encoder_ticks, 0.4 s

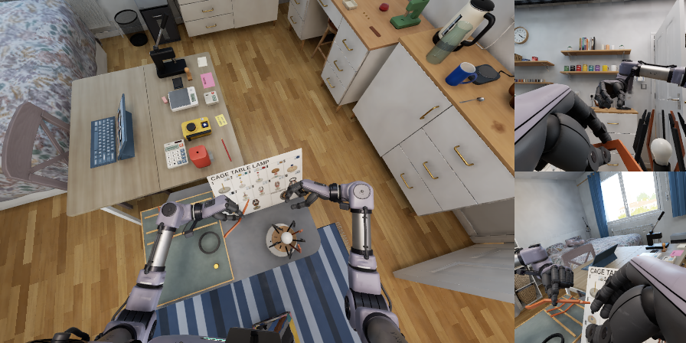R joints 3 12 101 82 -92 -18, 376 -104 313, -50 65 -57, 69 70 18, 15, tips 15 32 124, 22 61 125, 5 61 125, -11 40 66, -27 38 60. L joints -14 13 103 97 -74 -52, 317 80 271, -18 -81 -55, -63 53 -57, 0, tips 12 -38 124, 21 -55 125, 5 -45 62, -12 -43 56, -28 -40 51. Torso joints 639. Base. Head 5 69. Camera 216 5 1006, 36 3 -93, 9 -100 0
2080,2180,3197,2976,1004,1847,15,15,32,124,22,61,125,5,61,125,-11,40,66,-27,38,60,1894,2194,3215,3154,1209,1456,0,12,-38,124,21,-55,125,5,-45,62,-12,-43,56,-28,-40,51,639,0,0,2048,2106,2829

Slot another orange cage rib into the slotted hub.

2248,2098,2907,3008,856,1766,15,15,31,124,22,62,125,5,61,125,-11,40,66,-27,38,59,1968,2070,3124,3188,1090,1430,0,22,-65,111,19,-28,111,5,-45,62,-12,-43,56,-27,-40,51,639,0,0,2048,2106,2830
